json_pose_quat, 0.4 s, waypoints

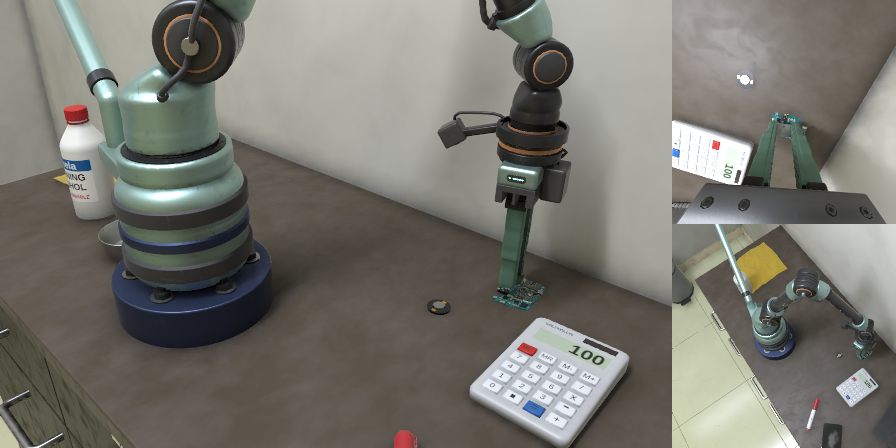R 300 -198 897, 0 0 -100, 89 45 0, 19. Camera -177 -571 1262, 48 74 -47, 83 -55 -2
{"arm": {"position": [0.300, -0.198, 0.897], "rotation": [0.002, -0.525, -0.851, 0.000], "gripper": 0.019}}

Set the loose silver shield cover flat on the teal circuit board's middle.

{"arm": {"position": [0.310, -0.208, 0.891], "rotation": [0.004, -0.569, -0.823, 0.000], "gripper": 0.017}}
